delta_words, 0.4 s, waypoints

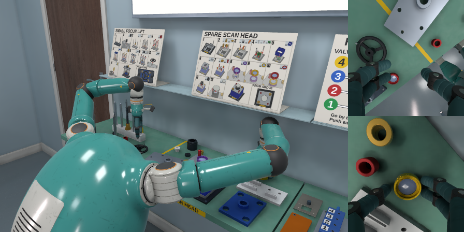R 394 632 993, 1 100 0, 100 -1 8, 47, tips 0 -32 146, 12 32 147, -12 32 146. L -170 498 1147, 0 100 -1, 8 -1 -100, 48, tips 0 33 145, 12 -32 147, -12 -32 146. Base. Camera 651, 0 34 94, 100 0 0

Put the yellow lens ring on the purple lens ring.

R close 24t500508500i500491500m500492500 L right 0 tipaway 0t500499500m500500500 B500500500
